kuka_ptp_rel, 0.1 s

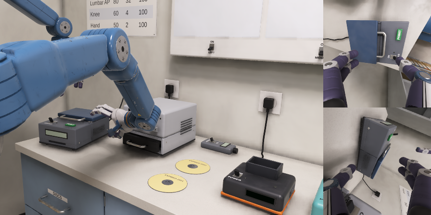R joints 107 -17 63 96 -68 -162, 642 147 109, 6 96 -29, -43 28 85, 94, tips 0 -56 146, 12 55 147, -12 55 147. L joints 149 12 87 -15 -50 14, 620 315 226, 18 5 -98, -96 -21 -19, 81, tips 0 50 146, 12 -48 147, -12 -49 147. Torso joints 735. Camera -65 -628 409, 79 57 -22, 59 -81 3

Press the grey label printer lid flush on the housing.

END
